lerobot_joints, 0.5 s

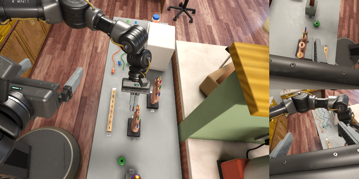R joints 106 44 -60 142 -52 -5 -46, 397 -40 545, 34 86 -37, 93 -36 4, 110. L joints 88 8 -95 54 -58 37 -139, 619 -26 224, -18 -66 -73, -97 26 0, 3. Torso joints 780. Camera 493 -297 863, 20 48 -85, 97 -21 11
{"right_j1.pos": 106.1, "right_j2.pos": 43.8, "right_j3.pos": -59.7, "right_j4.pos": 142.4, "right_j5.pos": -52.1, "right_j6.pos": -5.1, "right_j7.pos": -46.0, "right_grip.pos": 100, "left_j1.pos": 87.7, "left_j2.pos": 7.9, "left_j3.pos": -95.0, "left_j4.pos": 54.0, "left_j5.pos": -57.8, "left_j6.pos": 37.3, "left_j7.pos": -139.3, "left_grip.pos": 3, "t1.pos": 780.0}

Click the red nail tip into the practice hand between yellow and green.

{"right_j1.pos": 106.1, "right_j2.pos": 43.8, "right_j3.pos": -59.6, "right_j4.pos": 142.4, "right_j5.pos": -52.1, "right_j6.pos": -5.0, "right_j7.pos": -46.0, "right_grip.pos": 100, "left_j1.pos": 88.1, "left_j2.pos": 7.0, "left_j3.pos": -95.9, "left_j4.pos": 52.1, "left_j5.pos": -57.7, "left_j6.pos": 38.4, "left_j7.pos": -139.8, "left_grip.pos": 4, "t1.pos": 780.0}
